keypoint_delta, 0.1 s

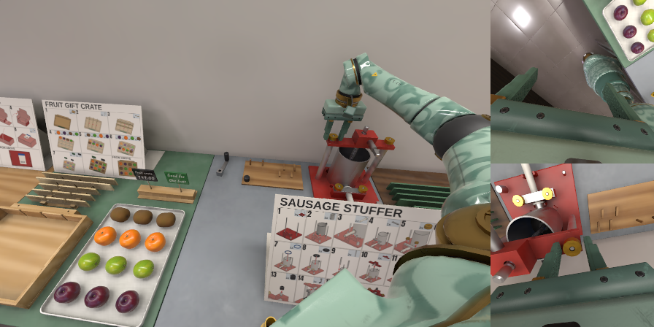R 301 397 551, 0 100 -1, -100 0 8, 38. L -511 283 -79, 0 100 1, 87 0 49, 110. Base. Camera 626, 0 69 72, 100 0 0

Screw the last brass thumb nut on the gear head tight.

R500500499501501529502500471 L500500500 B500500500
